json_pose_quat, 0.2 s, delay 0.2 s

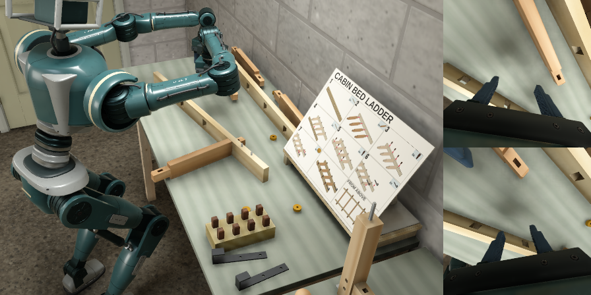R 480 -182 113, 2 -6 -100, 43 -90 6, 52. L 574 -48 113, -4 -1 -100, 22 -98 0, 75. Base. Camera -562 -1228 964, 57 55 -60, 69 -72 0
{"right": {"position": [0.480, -0.182, 0.113], "rotation": [0.030, 0.975, 0.219, 0.005], "gripper": 0.052}, "left": {"position": [0.574, -0.048, 0.113], "rotation": [0.001, 0.994, 0.109, -0.022], "gripper": 0.075}, "base": [0.000, 0.000, 0.000]}

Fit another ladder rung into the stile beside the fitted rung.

{"right": {"position": [0.529, -0.271, 0.115], "rotation": [0.054, 0.945, 0.321, 0.020]}, "left": {"position": [0.574, -0.048, 0.114]}}
